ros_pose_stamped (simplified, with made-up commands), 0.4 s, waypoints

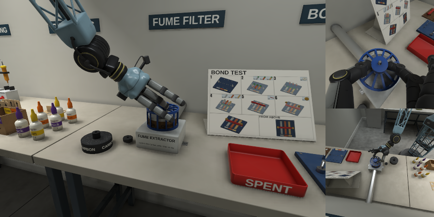R 942 -1 158, 77 5 -63, 8 -100 2, 38, tips 0 -32 175, 30 119 161, 0 29 177, -30 119 162. Camera 720 -564 334, 36 88 -31, 93 -38 0
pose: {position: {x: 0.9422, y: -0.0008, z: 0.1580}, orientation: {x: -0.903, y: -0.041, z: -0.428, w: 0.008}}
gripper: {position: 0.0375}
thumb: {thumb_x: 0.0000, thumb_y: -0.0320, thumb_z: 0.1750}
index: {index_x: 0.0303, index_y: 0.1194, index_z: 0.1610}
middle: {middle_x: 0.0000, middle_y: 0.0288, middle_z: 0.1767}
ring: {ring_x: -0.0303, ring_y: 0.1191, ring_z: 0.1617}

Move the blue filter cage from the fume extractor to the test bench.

pose: {position: {x: 0.9434, y: 0.0003, z: 0.1889}, orientation: {x: -0.903, y: -0.041, z: -0.428, w: 0.008}}
gripper: {position: 0.0225}
thumb: {thumb_x: 0.0000, thumb_y: -0.0098, thumb_z: 0.1679}
index: {index_x: 0.0303, index_y: 0.1067, index_z: 0.1694}
middle: {middle_x: 0.0000, middle_y: -0.0048, middle_z: 0.1637}
ring: {ring_x: -0.0303, ring_y: 0.1070, ring_z: 0.1706}
